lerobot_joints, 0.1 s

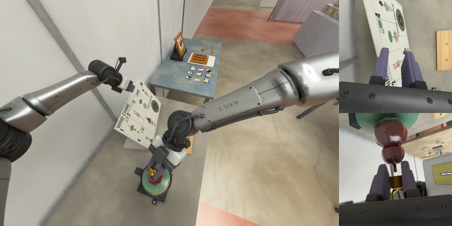R joints 127 18 -128 122 -5 36 84, 312 29 361, -48 54 -69, -74 -67 0, 21. L joints 97 30 -97 71 -88 56 9, 725 161 353, 46 -30 -84, -54 -84 0, 25. Torso joints 407. Base. Camera 234 -7 749, 60 -6 -79, -9 -100 0
{"right_j1.pos": 126.7, "right_j2.pos": 18.1, "right_j3.pos": -128.3, "right_j4.pos": 122.3, "right_j5.pos": -4.5, "right_j6.pos": 36.0, "right_j7.pos": 84.3, "right_grip.pos": 22, "left_j1.pos": 97.1, "left_j2.pos": 30.4, "left_j3.pos": -97.4, "left_j4.pos": 70.8, "left_j5.pos": -87.6, "left_j6.pos": 55.6, "left_j7.pos": 8.6, "left_grip.pos": 26, "t1.pos": 407.0, "forward.pos": 0.0, "left.pos": 0.0, "turn_left.pos": 0.0}

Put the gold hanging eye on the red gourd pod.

{"right_j1.pos": 126.4, "right_j2.pos": 17.9, "right_j3.pos": -128.3, "right_j4.pos": 122.2, "right_j5.pos": -4.6, "right_j6.pos": 35.8, "right_j7.pos": 84.1, "right_grip.pos": 13, "left_j1.pos": 97.1, "left_j2.pos": 30.4, "left_j3.pos": -97.4, "left_j4.pos": 70.8, "left_j5.pos": -87.6, "left_j6.pos": 55.7, "left_j7.pos": 8.6, "left_grip.pos": 26, "t1.pos": 407.0, "forward.pos": 0.0, "left.pos": 0.0, "turn_left.pos": 0.0}
